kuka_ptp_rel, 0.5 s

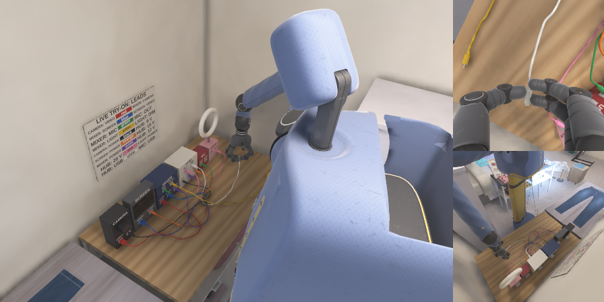R joints 52 95 -95 93 -45 -1 68, 374 -863 87, 2 -2 -100, 93 35 1, 4, tips 0 -15 158, 15 9 160, -15 14 159. Torso joints 914. Base. Camera 96 514 1234, 19 -76 -61, -96 -28 4

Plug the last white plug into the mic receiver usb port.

PTP_REL {A1 -0.03, A2 -1.82, A3 2.71, A4 -0.10, A5 0.35, A6 0.10, A7 -18.44}
GRIP(0.0)
SET_thumb({thumb_x 0.0, thumb_y 0.9, thumb_z -0.6})
